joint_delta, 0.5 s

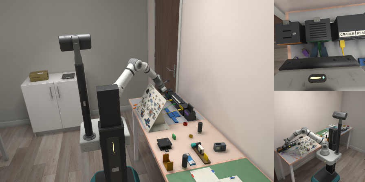R joints 53 49 81 -36 30 65, 441 -618 53, 0 -50 -87, -100 -1 0, 11. Torso joints 453. Base. Camera -1306 59 900, 90 -19 -39, -22 -98 -3

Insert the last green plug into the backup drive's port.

R499499502499500501512 B500500500
